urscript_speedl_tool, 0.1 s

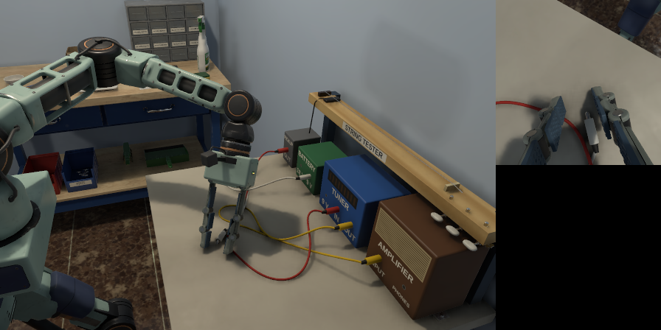R -58 545 575, -18 85 -50, -94 0 35, 40. Camera 1390, 0 53 85, 100 -1 0

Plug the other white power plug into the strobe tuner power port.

speedl(in_tool([-0.040, 0.006, -0.027, 0.00, 0.00, 0.00]), a=5)
rq_move(181)
